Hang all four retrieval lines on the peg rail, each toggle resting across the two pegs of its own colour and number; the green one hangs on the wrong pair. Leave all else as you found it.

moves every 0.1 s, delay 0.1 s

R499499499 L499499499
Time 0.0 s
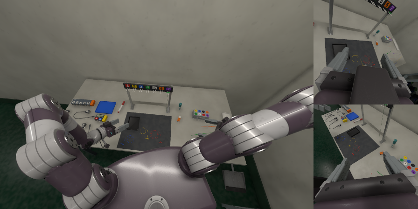C555 R571663321435559548556493583094e598561289 L446675336561545565579462452094e409580299

R499497499 L499497499
R500490499e500491500 L500490499e500491500
R500481499e500482500 L500482499e500482500
R500476499e499477500 L499476499e500477500
R499474499e497476499 L499474499e501475499
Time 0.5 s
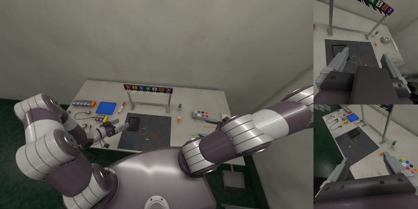C555 R571662321435559548556493583094e597561289 L446674336561545565579462452094e409579299

R499476499e498477500 L500476499e501477499
R499480499e502481501 L500481499e500482501
R499488499e505488502 L499488500e498489502
R500495500
hold
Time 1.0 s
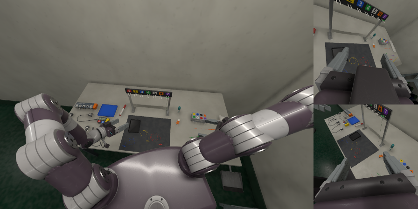C555 R571664321435559548556493583094e598562290 L446675336561545565579462452094e409580300

hold
hold
hold
B500500497
B499501487
B497501472
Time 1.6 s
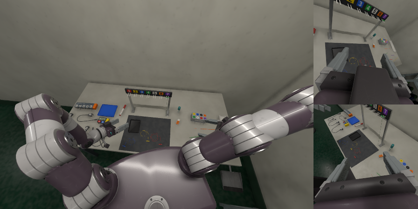C555 R571663321435559548556493583094e598561289 L446675336561545565579462452094e409580300

B495502457
B494502444
R500499497 B493503435
L500499498 B492503430
B492503429
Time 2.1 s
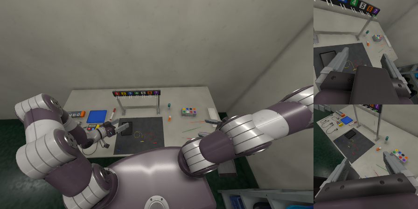C555 R570663321435559548556493583094e598561286 L446675336561545565579462452094e410580301

B493503432
B494503439
B495503449
B496502463
B497501478
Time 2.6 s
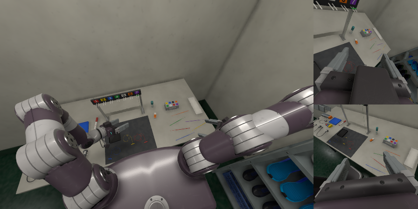C555 R570663321435559548556493583094e598561288 L446675336561545565579462452094e409580300

hold
hold
hold
hold
hold
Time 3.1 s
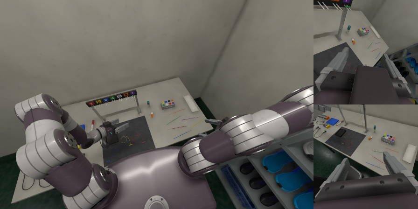C555 R571663321435559548556493583094e598561289 L446675336561545565579462452094e409580299

hold
L500500500500500501460
L501500502500499503460
L503501505500499505466
L504502508499498508500
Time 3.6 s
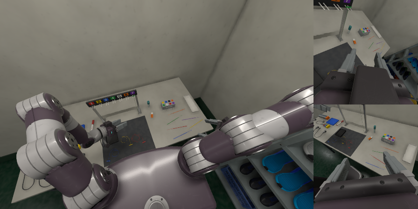C555 R571663321435559548556493583094e598561290 L447675337559547566581465453052e412579300

L505503511499497511500
L506503514499497514500
L507503517500497516500
L508504519500496518500
L507504520500495518500
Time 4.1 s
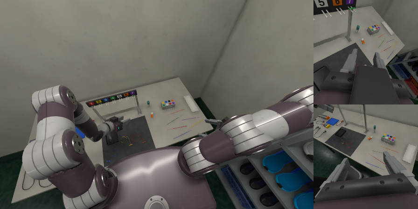C555 R570663321435559548556493583094e597561289 L451677346540561568590488458048e428573304

L507503521501495518500
L506503521501494517500
L505502520500493515500
L504501521500491513500
L504502521500490512500
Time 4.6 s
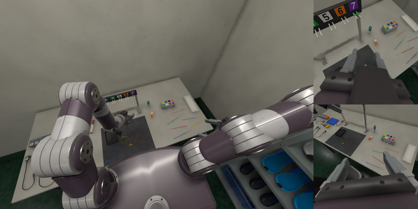C555 R570663321435559548556493583094e597561289 L454679358513568572594515469048e447571306

L504502520500489509500
L503501520500488507500
L503501520499486504500
L503501520499485502500
L503501520500484499500
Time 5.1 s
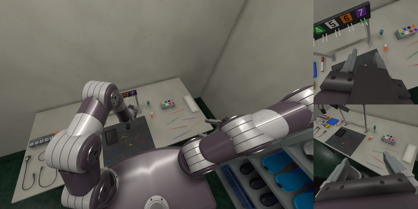C555 R570663321435559548556493583094e597561289 L457680370489570571597524491048e460574309

L502501520499483496500
L502501519499483493500
L502501518499483491500
L502501516500485491500
L502501514500487491500
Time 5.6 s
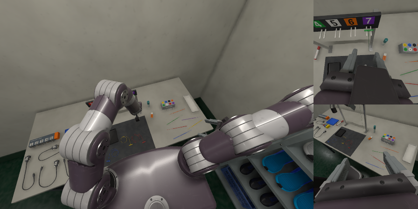C555 R570663321435559548556493583094e597561289 L458681380477573564597512521048e465577313

L501500511500490491500
L500499508500492492500
L499500504500494495500
L500499502500497497500
L500499500
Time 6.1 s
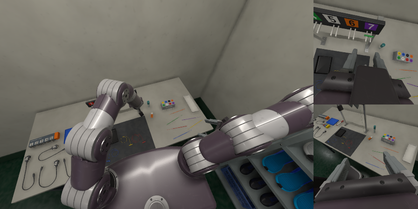C555 R570663321435559548556493583094e597561289 L459682385477576560594501534048e464578315

hold
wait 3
L498499498
L498499497
hold
hold
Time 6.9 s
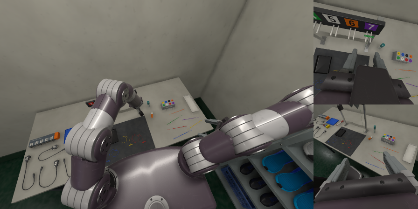C555 R570663321435559548556493583094e597561289 L459682384478576560594500534048e464578315

L499499499
L499499500
L497500504
L496501509501500500500
L495502515
L494502519501500499500
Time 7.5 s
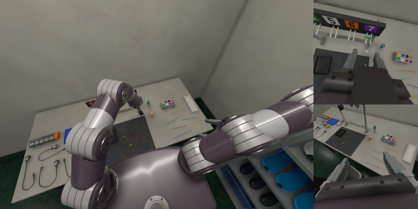C555 R570663321435559548556493583094e597561289 L458682388477576561594500534048e463580317

L493502519
L493501517
L494500514
L495499511
L497499506
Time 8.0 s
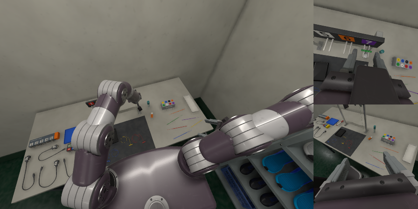C555 R570663321435559548556493583094e597561289 L455684396478576561594500535048e461584320

hold
hold
L499499498500500500476
hold
hold
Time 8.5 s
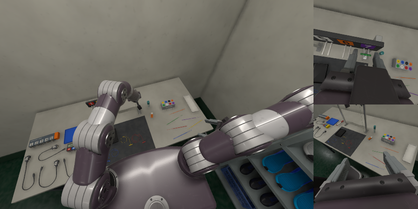C555 R570663321435559548556493583094e597561289 L454684398478576561594500534029e461585321

hold
hold
L499499499500500500493
L499499499500500500504
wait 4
L501496494
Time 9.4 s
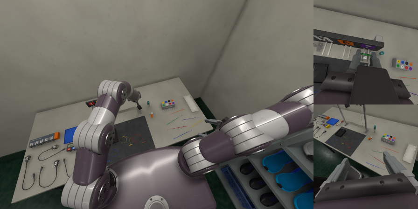C555 R570663321435559548556493583094e597561289 L454684398478576561594500534029e461585321

L503493489
L506494480
L506496473
L496497469500501500500
L483499470
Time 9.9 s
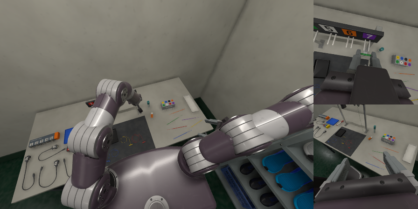C555 R570663321435559548556494583094e597561289 L456681388478576561594500534029e462578316

L466500475499500500500
L454500479
L448501481
L449501482
L454500486499499500500
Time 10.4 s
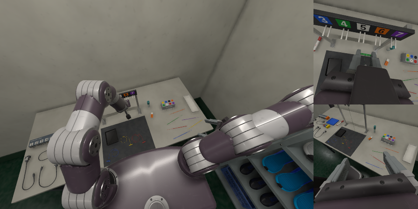C555 R570663321435559548556493583094e597561289 L436682378479576561594500533029e451575312

L460500492
L473500500
L485499506500500500500
L493499505
hold
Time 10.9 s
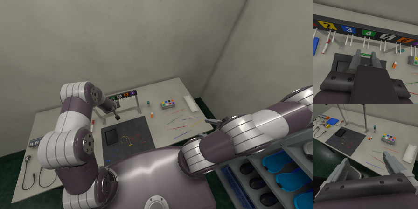C555 R571663321435559548556493583094e597561289 L421682377479577560594500534029e439576310

hold
L500499499
hold
hold
hold
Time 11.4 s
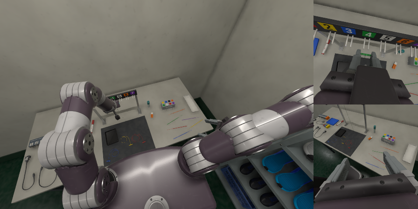C555 R570663321435559548556493583094e597561289 L421682377479577560594500534029e439576311

hold
hold
hold
hold
hold
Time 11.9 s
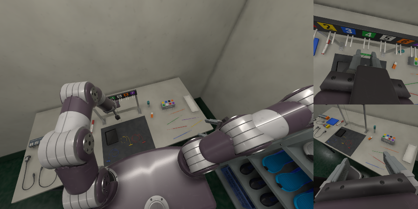C555 R570663321435559548556493583094e597561289 L421682377479577560594500534029e439576311

hold
L497500502
L496500507
L494501512
L493501515
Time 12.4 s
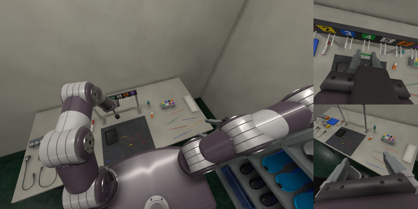C555 R570663321435559548556493583094e597561289 L420682381479577560594500534029e438578312

L493502513500500500500
L494502510
L497501505
L498500501500500500512
hold
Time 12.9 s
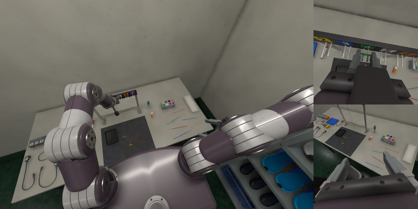C555 R570663321435559548556493583094e597561289 L418684386479577560594500534040e437580314

hold
hold
hold
hold
hold
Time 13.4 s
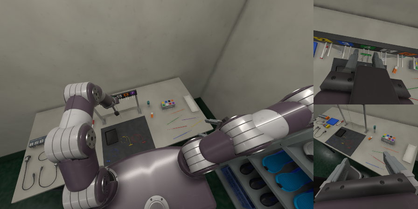C555 R570663321435559548556493583094e597561289 L417684386478577559594500534041e437580314

hold
hold
hold
hold
hold
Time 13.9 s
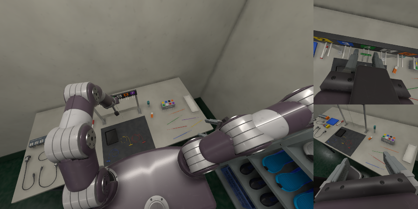C555 R570663321435559548556493583094e597561289 L417684386478577559594500534041e437580314

hold
L502498492
L505496484
L507495473
L508496465500500500507
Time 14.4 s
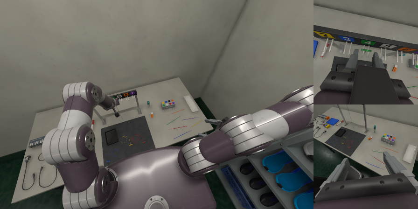C555 R570663321435559548556494583094e597561289 L420683379478577560594500534041e438577311

L506502462
L501510460499502500500
L495519458497503499500
L491526456497504499500
L490529455497504499500
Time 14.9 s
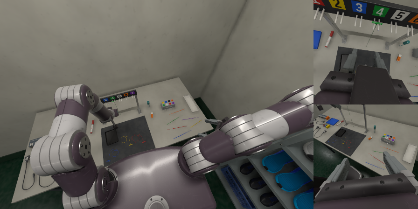C555 R570663321435559548556493583094e597561289 L419690358481579558595501530048e435577307

L490529455497504499500
L490530454497503499500
L489529454497503499500
L490529454497504500500
L490529455497504500500
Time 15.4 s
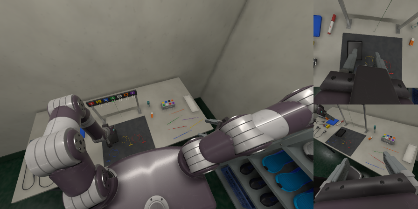C555 R570663321435559548556493583094e597561289 L414706334487582555597501523048e421589303

L489529455497503499500
L489529455497503499500
L490529456497504500500
L490529455497504500500
L490529455497503499500
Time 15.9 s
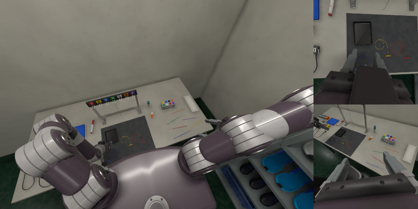C555 R571663321435559548556493583094e598561289 L409722310491585552599501515048e402606290

L490529456497503499500
L490531457496504499500
L490533461496505500500
L492537475497503500500
L493538489
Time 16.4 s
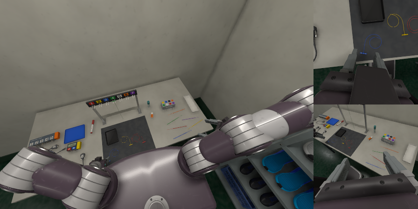C555 R571663321435559548556493583094e598561290 L404741290496587548600500508048e389623267

L495530500
L498519505
L499508504
L500502501
hold
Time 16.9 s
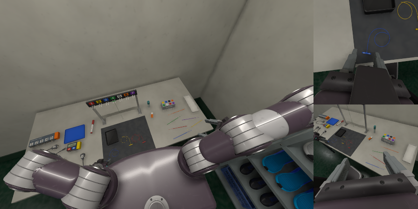C555 R571663321435559548556493583094e598561289 L403750290496588547600500508048e390632267

hold
hold
hold
L500500501
hold
L500499501
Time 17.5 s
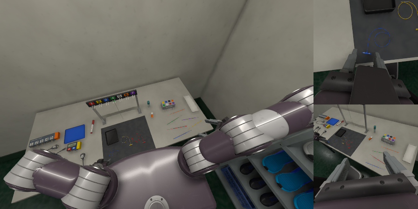C555 R571663321435559548556493583094e598561290 L403750290496588547600500508048e391632268

hold
L500500500
hold
L501503502
L502507505
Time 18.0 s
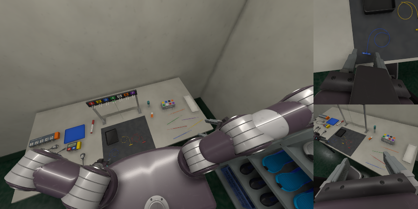C555 R571663321435559548556493583094e598561290 L403751291496588547600500508048e391633268

L502510507499500500500
L502511508
L501509505
L501505501
L499502499
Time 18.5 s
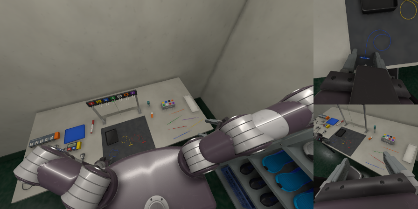C555 R571663321435559548556493583094e598561289 L404756294496589546600500508048e393637272

L500502499
hold
hold
hold
L499499500500499500476
hold
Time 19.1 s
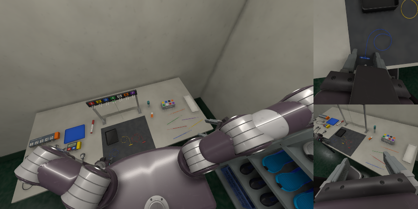C555 R571663321435559548556493583094e598561290 L404756294496589546600500509047e393637272

L500500500
hold
hold
L500500500500500500493
L500500500500500500504
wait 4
L500494501
L500485502
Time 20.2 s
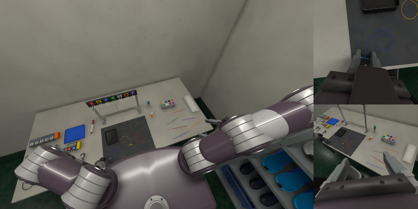C555 R571663321435559548556493583094e598561290 L404755294496589546600500509029e394636273

L500474505
L500465509
L500458513
L501456517
L501456521
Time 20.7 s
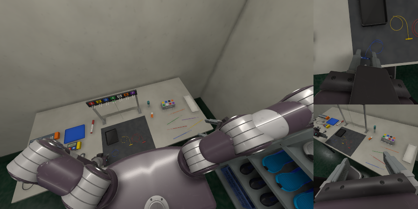C555 R571663321435559548556493583094e598561290 L404736299495589546600500510029e394617280

L501458525
L502459530502499500500
L503461535504496500500
L503463540505495501500
L503466543506495501500
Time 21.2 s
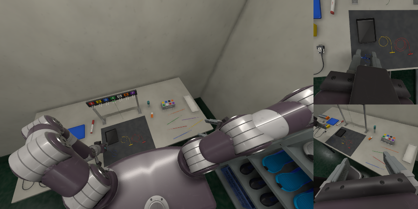C555 R571663321435559548556493583094e598561290 L405715316492587549599501515029e405596293

L504468546505495501500
L504469547505495500500
L504470547505495500500
L504471547505495501500
L504470547504495501500
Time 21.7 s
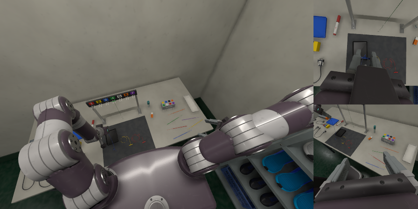C555 R570663321435559548556493583094e597561289 L407700339486583555597501524029e417584301

L504470546504495501500
L503471546505495501500
L503472544506495501500
L500475540504496501500
L498480534
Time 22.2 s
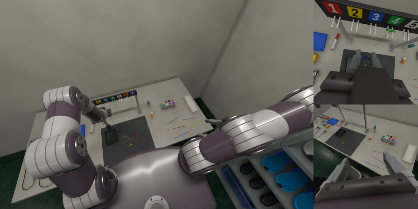C555 R570663321435559548556493583094e597561289 L409683366478577560594500534029e430575306

L496486525
L495491516
L497495506
hold
L499499499
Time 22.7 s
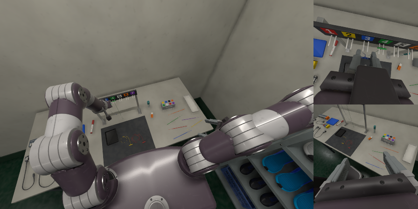C555 R571663321435559548556493583094e598561289 L408679374478577560594500534029e431574307

hold
hold
hold
hold
hold
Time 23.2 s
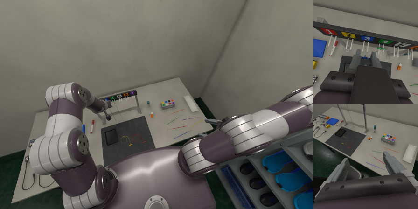C555 R570663321435559548556493583094e597561289 L408679374478577560594501534029e431574307

hold
hold
hold
hold
hold
